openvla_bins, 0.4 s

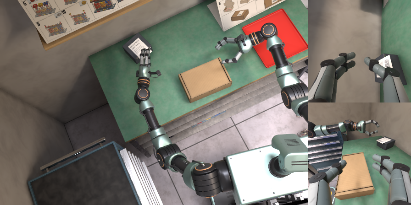R 322 -231 1638, -85 38 37, -26 -91 34, 62, tips 0 -40 145, 12 38 146, -12 39 147. L -34 -249 1711, 10 -93 36, 22 37 90, 20, tips 0 19 145, 12 -18 146, -12 -18 146. Base. Camera 2571, -13 -28 -95

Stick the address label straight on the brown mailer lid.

131 136 155 128 128 128 125 128 128 128 128 128 128 128 128 128 132 136 156 128 128 128 41 128 128 128 128 128 128 128 128 128 128 128 128
